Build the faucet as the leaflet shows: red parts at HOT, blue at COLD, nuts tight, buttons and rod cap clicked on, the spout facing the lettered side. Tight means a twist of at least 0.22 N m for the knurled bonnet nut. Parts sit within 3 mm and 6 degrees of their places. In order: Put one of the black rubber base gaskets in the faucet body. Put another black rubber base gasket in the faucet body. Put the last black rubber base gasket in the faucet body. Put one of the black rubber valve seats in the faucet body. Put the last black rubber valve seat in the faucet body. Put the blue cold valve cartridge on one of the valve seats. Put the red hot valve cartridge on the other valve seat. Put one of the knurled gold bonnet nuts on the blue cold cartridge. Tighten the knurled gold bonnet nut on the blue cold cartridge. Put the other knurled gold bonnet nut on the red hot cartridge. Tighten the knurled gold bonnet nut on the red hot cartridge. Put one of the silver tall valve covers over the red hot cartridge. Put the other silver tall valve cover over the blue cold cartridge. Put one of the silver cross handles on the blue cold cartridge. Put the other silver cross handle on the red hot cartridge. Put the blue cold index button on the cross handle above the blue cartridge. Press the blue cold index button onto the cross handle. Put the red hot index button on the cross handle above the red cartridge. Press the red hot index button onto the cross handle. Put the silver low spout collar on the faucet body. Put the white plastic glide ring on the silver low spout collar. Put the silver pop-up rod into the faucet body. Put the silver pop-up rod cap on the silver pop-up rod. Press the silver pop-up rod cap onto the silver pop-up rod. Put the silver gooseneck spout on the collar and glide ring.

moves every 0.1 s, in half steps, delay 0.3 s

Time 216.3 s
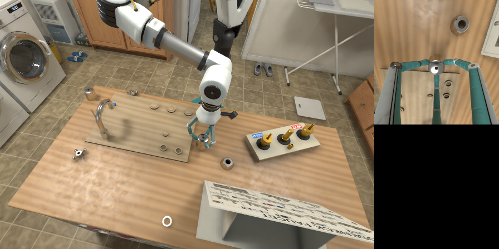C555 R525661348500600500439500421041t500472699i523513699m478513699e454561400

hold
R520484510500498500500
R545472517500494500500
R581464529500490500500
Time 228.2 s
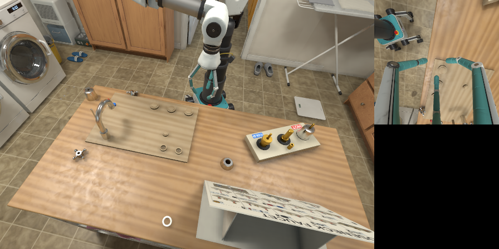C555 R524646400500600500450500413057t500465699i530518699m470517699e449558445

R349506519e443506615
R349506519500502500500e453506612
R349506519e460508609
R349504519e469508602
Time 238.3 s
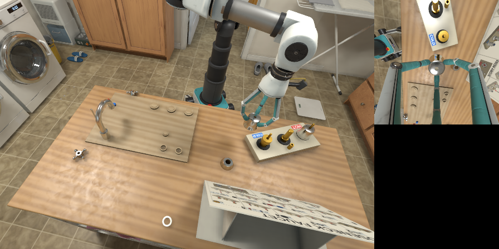C555 R572633353499600501447500415041t500473699i523514699m477514699e501553415

R535514492
R513510499
R504504501
hold
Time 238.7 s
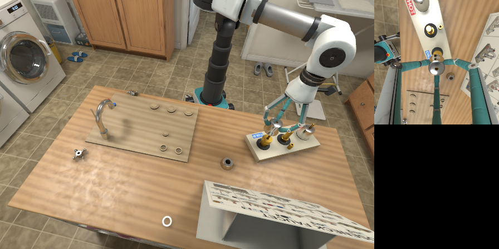C555 R588633348498600500447500415041t500473699i523514699m477514699e522553412

hold
R501498503
hold
hold
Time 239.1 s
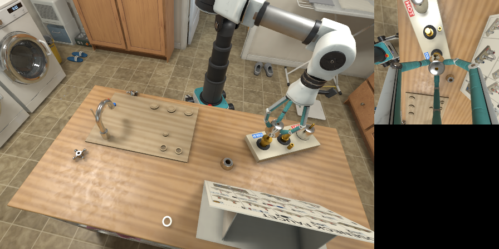C555 R589634347499600500447499415041t500473699i523514699m477514699e524554412

hold
hold
R500498504
R500498506
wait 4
R501512503
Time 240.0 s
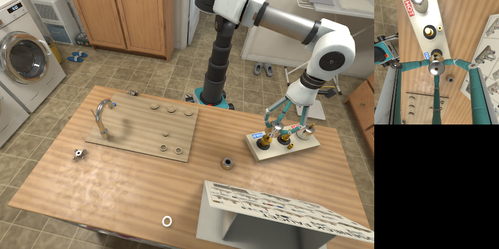C555 R589635347499600500447499415041t500473699i523514699m477514699e524555412

R501530503
R501550503
R501558503
R501556503e513530499
R501546503500500500500e513524501
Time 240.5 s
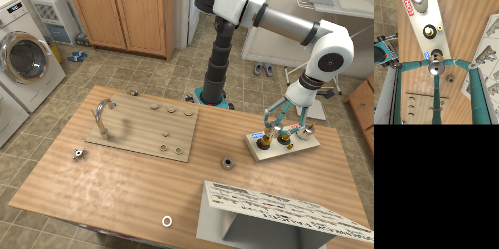C555 R589636347499600500447499415041t500473699i523514699m477514699e524556412

R501530503e510512502
Re508508501
hold
R499500504
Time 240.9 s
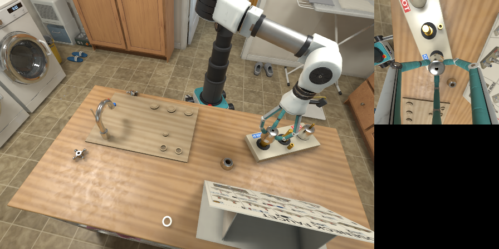C555 R589646347499600500447499415041t500473699i523514699m477514699e525560412

hold
hold
R500498504
hold
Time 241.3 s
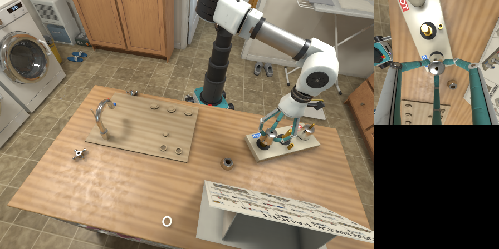C555 R589648347499600500447499415041t500473699i523514699m477514699e525561413

hold
R501502503
R501506503m522490493
R501518503
R500528504
R500540504
R500544504
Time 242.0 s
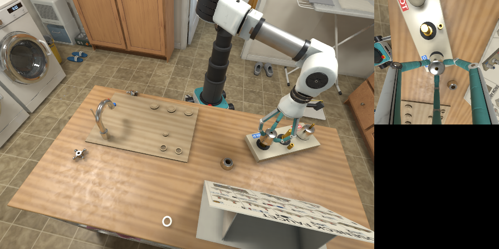C555 R589649347499600500447499415041t500473699i523514699m477514699e526561413

R500534504
hold
hold
hold
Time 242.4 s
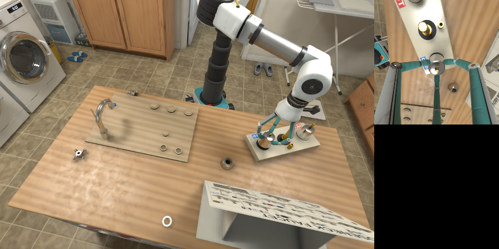C555 R589655347499600500447500415041t500473699i524514699m478514699e527565413

hold
Rt500507499i488494497m511494497
R501494503t500499500i500500501m500499500
R501490503i501500500m499500500
R501488503t500499500i501501500m499501500
Rt500498500i501501499m499501500
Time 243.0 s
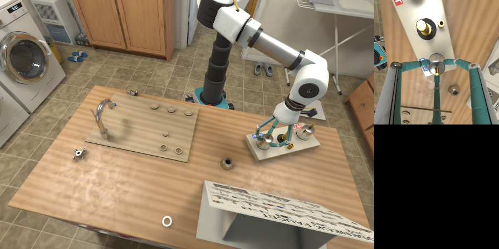C555 R589657347499600500447499415042t500473699i524514700m478514699e527566413

R500490504t500497500i502501500m498502500
Rt500495500i504502500m495502500
hold
hold
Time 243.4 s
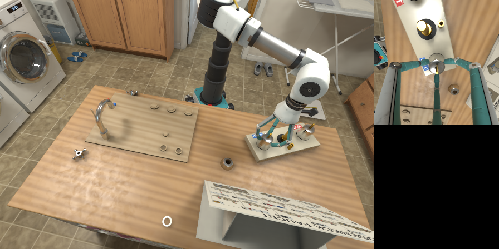C555 R589656347499600500447499415046t500471699i526515700m476515699e527566413

R501498503m498500500
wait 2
R501470503t500505501i495497500m504498500
R498442506500496500500t500509501
R479412511497490501500t500504500m504498500e464452495
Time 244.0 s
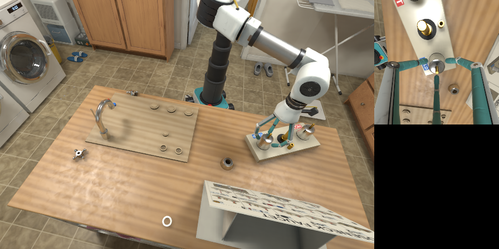C555 R589656347499600500447499415055t500466699i529517700m470517699e527565413

R451404522497482503500t500505500i495497500m504498500
R416428534494474504500m504498500
R388462547492468505500m504498500
R370492553491462507500t500505499i494496499m506496499
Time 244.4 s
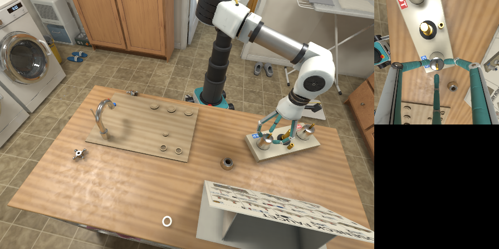C555 R588649347499600500449499414044t500473700i525514700m474515699e524562413

R363506555491460507500t500500499i500500499m501499500
R363510556491458507500t500499500i501501500e353494542
R363514556491458507500e358496551
R363514556491458507500e361498560
